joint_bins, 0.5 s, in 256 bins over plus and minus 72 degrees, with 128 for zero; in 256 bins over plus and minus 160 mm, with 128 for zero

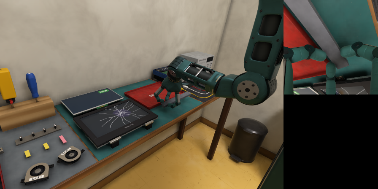R joints 2 -11 104 -38 -64 -108, 397 -70 859, 22 0 -98, -46 88 -10, 25, tips 0 -18 133, 24 14 137, -15 9 134. Torso joints 803. Base. Camera -53 534 1269, 64 -62 -45, -67 -74 6

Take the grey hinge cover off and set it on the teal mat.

129 134 114 128 130 128 18 128 126 130 132 130 130 125 130 130 128 128 128 128
